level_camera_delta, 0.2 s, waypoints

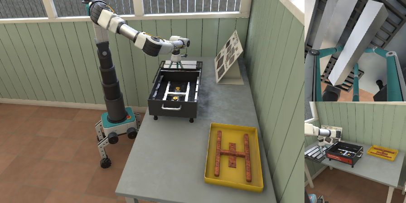R 115 890 1589, 0 100 0, -21 0 -98, 66, tips 0 -46 199, 30 21 198, -30 21 198. Base. Camera 908, -5 57 82, 100 9 0

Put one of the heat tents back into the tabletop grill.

R500485500500501500485t500522497i495482498m505482498 B500501500
